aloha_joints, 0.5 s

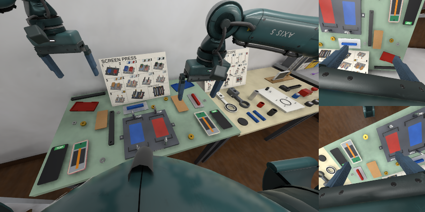R joints 110 49 -90 117 -72 96 -110, 378 -176 285, 0 0 -100, 0 100 0, 110. L joints 122 43 -105 88 -67 98 -136, 483 235 341, 0 0 -100, 0 100 0, 110. Torso joints 385. Base. Head -7 47. Camera 109 -9 533, 68 -8 -73, -12 -99 0
[2.122, 0.752, -1.832, 1.544, -1.178, 1.707, -2.374, 1.00, 1.911, 0.850, -1.579, 2.051, -1.255, 1.684, -1.923, 1.00, 0.385, 0.000, 0.000, 0.000, -0.121, 0.814]

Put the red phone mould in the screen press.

[2.124, 0.758, -1.831, 1.551, -1.178, 1.707, -2.372, 1.00, 1.914, 0.849, -1.578, 2.055, -1.253, 1.685, -1.917, 1.00, 0.385, 0.077, -0.043, -0.045, -0.121, 0.814]
